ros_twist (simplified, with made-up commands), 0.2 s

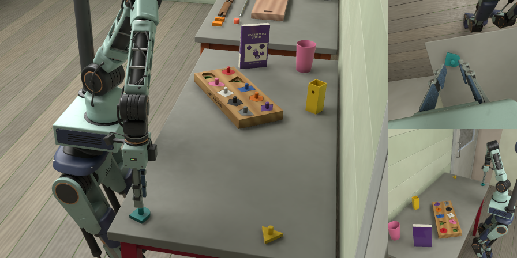R 262 -366 982, 1 0 -100, -11 99 -1, 38. Base. Camera 677 -1547 1949, -19 84 -52, 98 22 1

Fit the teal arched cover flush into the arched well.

twist: {linear: {x: 0.005, y: -0.001, z: -0.030}, angular: {x: 0.00, y: 0.00, z: 0.00}}
gripper: {position: 0.038}
cmd_vel: {linear: {x: 0.000, y: 0.000}, angular: {z: 0.00}}
